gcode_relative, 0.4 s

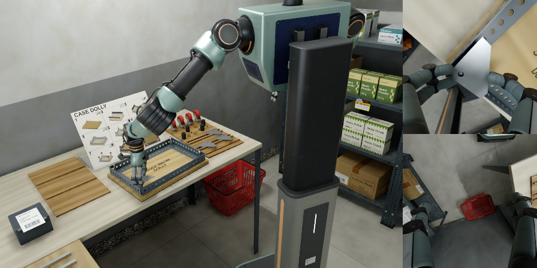R 514 -300 221, 0 0 -100, 0 100 0, 126, tips 0 -75 146, 12 74 147, -12 74 147. L 287 537 76, 0 0 -100, 90 -43 0, 49, tips 0 35 132, 12 -31 131, -12 -31 131. Base. Camera -934 665 895, 84 -28 -46, -34 -94 -6

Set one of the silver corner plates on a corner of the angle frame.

T2 G91 G1 X-0.1 Y-0.1 Z-8.5 A0.0 B0.0 C0.0 S34.5
